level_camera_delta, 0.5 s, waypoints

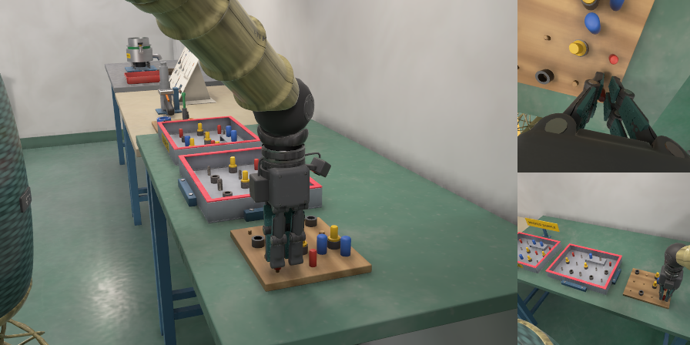R 31 381 762, 0 100 1, 29 1 -96, 12. Camera 428, -1 31 95, 100 2 0

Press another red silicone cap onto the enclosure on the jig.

R494446555500500500498
